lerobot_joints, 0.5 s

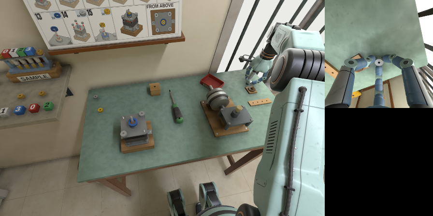R joints 35 49 49 7 72 25, 530 -373 15, 0 0 -100, 49 -87 0, 22, tips 0 -18 146, 17 9 146, -17 10 147. Torso joints 150. Base. Camera 54 196 571, 57 -12 -81, -20 -98 0
{"j1.pos": 34.6, "j2.pos": 49.4, "j3.pos": 49.3, "j4.pos": 6.6, "j5.pos": 72.2, "j6.pos": 24.6, "grip.pos": 15, "thumb_x.pos": 0.0, "thumb_y.pos": -18.1, "thumb_z.pos": 146.5, "index_x.pos": 16.7, "index_y.pos": 9.4, "index_z.pos": 146.3, "middle_x.pos": -16.6, "middle_y.pos": 9.7, "middle_z.pos": 146.5, "t1.pos": 150.1, "forward.pos": 0.0, "left.pos": 0.0, "turn_left.pos": 0.0}

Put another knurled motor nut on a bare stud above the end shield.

{"j1.pos": 34.6, "j2.pos": 49.6, "j3.pos": 49.2, "j4.pos": 6.6, "j5.pos": 72.1, "j6.pos": 24.6, "grip.pos": 2, "thumb_x.pos": 0.0, "thumb_y.pos": -13.6, "thumb_z.pos": 145.2, "index_x.pos": 11.9, "index_y.pos": 6.9, "index_z.pos": 145.0, "middle_x.pos": -11.9, "middle_y.pos": 6.5, "middle_z.pos": 145.2, "t1.pos": 150.0, "forward.pos": 0.0, "left.pos": 0.0, "turn_left.pos": 0.0}
